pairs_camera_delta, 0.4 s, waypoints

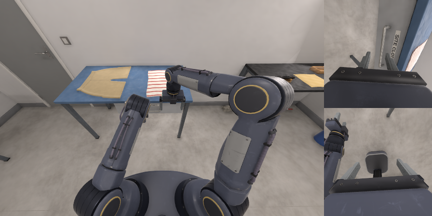R 57 -1 647, 0 66 75, 100 -1 1, 110. L -159 59 984, -1 -5 100, -1 -100 -5, 44. Base. Camera 929, 0 -66 -75

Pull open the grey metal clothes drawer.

R: position x=+0 y=+0 z=+0 | L: position x=+5 y=-23 z=+111 rotation rx=+12.8 ry=-0.1 rz=+0.2 grip=-6 | base forward=+0 left=+0 turn_left=+0.0
